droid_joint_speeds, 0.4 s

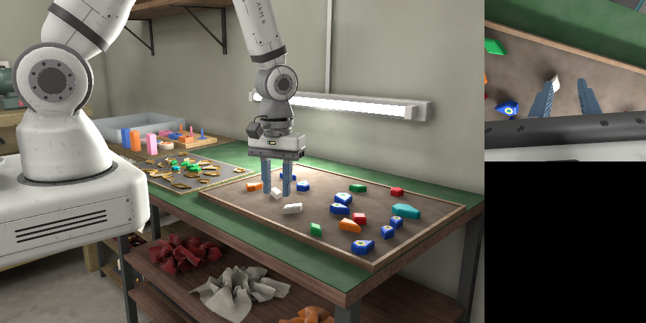R joints 14 33 129 1 17 -44, 447 -98 67, 1 0 -100, -48 88 0, 34. Torso joints 508. Base. Camera -53 -733 355, 53 81 -27, 83 -55 -3

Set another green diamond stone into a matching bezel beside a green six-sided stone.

[0.48, 0.11, -0.23, 0.04, 0.13, -1.08, 0.69, 0.000, 0.000, 0.000, 0.000]
